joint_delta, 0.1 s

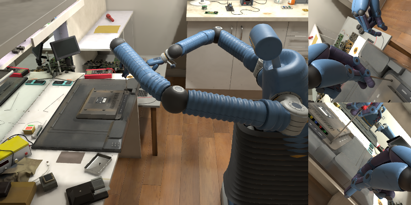R joints 119 64 -93 124 49 -61 64, 772 -269 85, 34 5 -94, 93 13 35, 1, tips 16 30 144, 15 57 142, 6 35 82, -9 31 70. L joints 122 13 -88 66 121 -69 -52, 891 -134 171, 18 -1 -98, 18 98 2, 0, tips 17 -54 142, 24 -37 140, 6 -47 143, -9 -36 58. Torso joints 117. Camera 533 1428 952, 10 -85 -52, -99 -10 -3

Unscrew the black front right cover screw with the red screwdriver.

R499500500499500501500501t499496500i500500500m500500500r500500499 L555523418586413616785500t504478492i494510495m499521488r500500501
